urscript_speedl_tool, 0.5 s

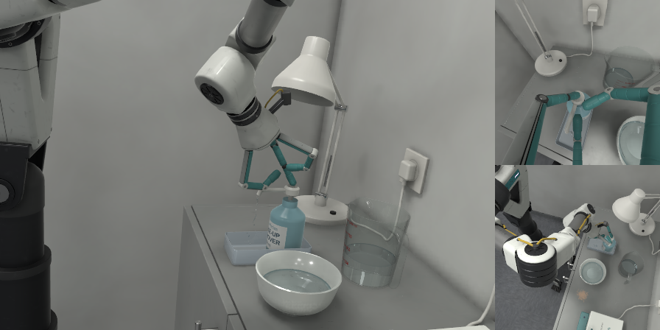R 127 332 990, 53 72 44, 17 42 -89, 8, tips 0 0 200, 13 8 146, -14 8 146. Camera 498, 3 30 95, 99 -11 0

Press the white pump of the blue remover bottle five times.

speedl(in_tool([-0.009, 0.007, 0.008, 0.00, 0.00, 0.00]), a=5)
rq_move(243)
set_thumb([0.000, 0.000, 0.000])
set_index([0.000, 0.000, 0.000])
set_middle([0.000, 0.000, 0.000])
